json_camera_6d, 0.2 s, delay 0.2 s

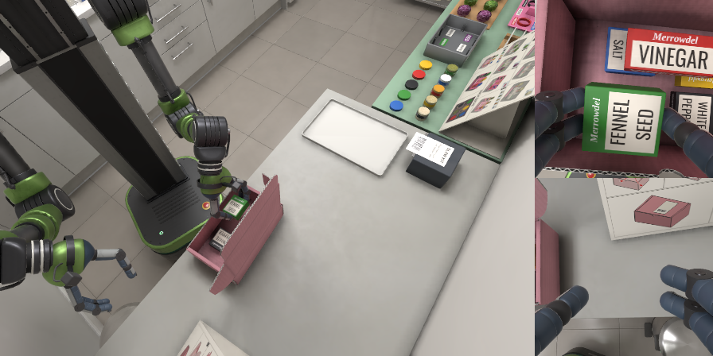R -316 231 629, 53 65 55, -56 75 -35, 56, tips 0 -37 145, 12 36 146, -12 36 146. L -89 79 840, 38 61 69, -54 76 -37, 52, tips 0 34 145, 12 -35 147, -12 -35 146. Base. Camera 844, -9 -49 -87
{"right": {"position": [-0.316, 0.231, 0.629], "rotation": [0.639, 0.125, -0.759, -0.561, 0.750, -0.349], "gripper": 0.056, "thumb": [0.000, -0.037, 0.145], "index": [0.012, 0.036, 0.146], "middle": [-0.012, 0.036, 0.146]}, "left": {"position": [-0.089, 0.079, 0.840], "rotation": [0.752, 0.230, -0.617, -0.538, 0.756, -0.373], "gripper": 0.052, "thumb": [0.000, 0.034, 0.145], "index": [0.012, -0.035, 0.147], "middle": [-0.012, -0.035, 0.146]}, "base": [0.000, 0.000, 0.000]}

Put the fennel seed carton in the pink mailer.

{"right": {"position": [-0.316, 0.232, 0.629], "rotation": [0.640, 0.125, -0.758, -0.561, 0.750, -0.350], "gripper": 0.055, "thumb": [0.000, -0.037, 0.145], "index": [0.012, 0.037, 0.146], "middle": [-0.012, 0.036, 0.147]}, "left": {"position": [-0.084, 0.101, 0.878], "rotation": [0.801, 0.321, -0.505, -0.538, 0.756, -0.372], "gripper": 0.037, "thumb": [0.000, 0.021, 0.142], "index": [0.012, -0.024, 0.145], "middle": [-0.012, -0.025, 0.145]}, "base": [0.000, 0.000, 0.000]}
